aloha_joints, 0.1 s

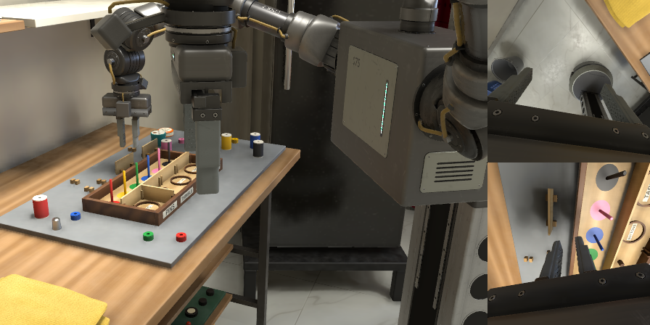R joints 114 37 -128 83 -69 21 57, 585 -385 107, 0 0 -100, -97 24 0, 22. L joints -29 147 36 89 -82 47 125, 499 405 352, 0 0 -100, 0 -100 0, 110. Torso joints 635. Camera 560 926 549, -19 -91 -36, -98 19 2
[-0.512, 2.560, 0.631, 1.547, -1.428, 0.820, 2.179, 1.00, 1.991, 0.654, -2.235, 1.450, -1.209, 0.372, 0.996, 0.20, 0.635]

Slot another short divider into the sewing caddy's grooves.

[-0.513, 2.561, 0.630, 1.547, -1.428, 0.820, 2.179, 1.00, 1.961, 0.667, -2.233, 1.361, -1.225, 0.378, 1.076, 0.20, 0.635]
